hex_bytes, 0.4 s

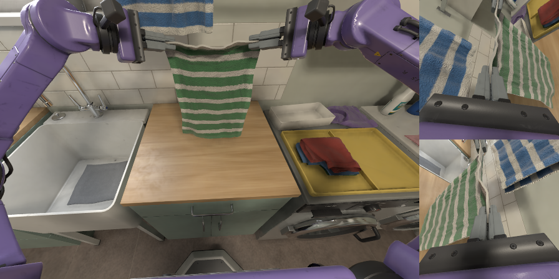R 119 123 457, -84 27 46, -2 -88 47, 7. L -105 124 445, 79 27 54, 2 88 -47, 6. Base. Head -3 48. Camera 570, 0 74 67, 100 0 0

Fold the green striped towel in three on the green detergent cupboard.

7887E484C82680283DEAF78E8278477E77FF7E0FFB800800800800800
